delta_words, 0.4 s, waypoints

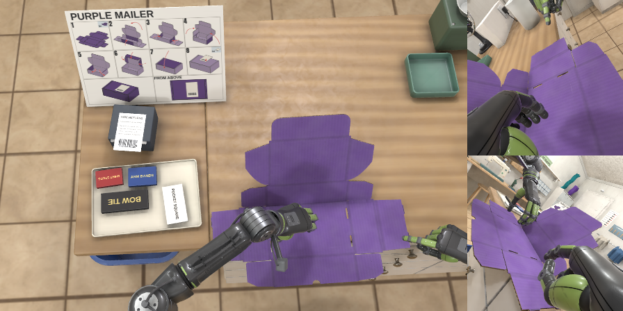R 501 1327 271, -43 88 22, -76 -48 43, 0, tips 32 78 94, 29 110 121, 5 40 64, -10 38 59, -22 37 54. L 164 1329 307, 2 100 0, -93 2 -37, 70, tips 15 -5 124, 21 -88 125, 4 -90 125, -12 -91 122, -28 -89 109. Base. Camera 2286, 0 93 37, 100 0 0

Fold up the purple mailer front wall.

R left 59 down 43 near 62 tipaway 4 cw 5 tipleft 7i500500500m500500500r500500500l500500500 L right 22 down 1 away 23 cw 12 tipleft 1 close 21t500489500i500508500m500504500r499506500l500502500 B500500500
